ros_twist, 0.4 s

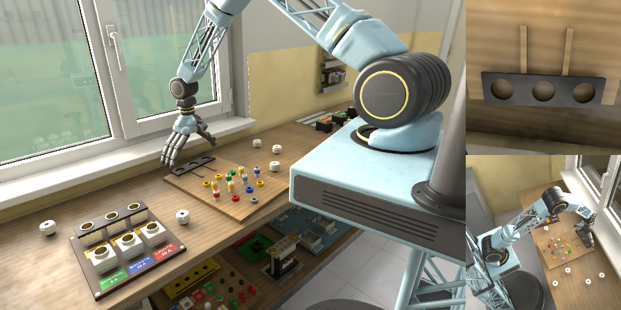R 771 -42 74, 0 1 -100, 8 100 0, 152, tips 0 -119 156, 30 118 161, 0 117 161, -30 118 160. Camera -50 644 544, 60 -69 -41, -77 -64 -5

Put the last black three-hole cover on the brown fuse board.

twist: {linear: {x: 0.000, y: 0.002, z: -0.092}, angular: {x: 0.00, y: 0.00, z: 0.00}}
gripper: {position: 0.152}
thumb: {thumb_x: 0.000, thumb_y: 0.000, thumb_z: 0.000}
index: {index_x: 0.000, index_y: 0.000, index_z: 0.000}
middle: {middle_x: 0.000, middle_y: 0.000, middle_z: 0.000}
ring: {ring_x: 0.000, ring_y: 0.000, ring_z: 0.000}
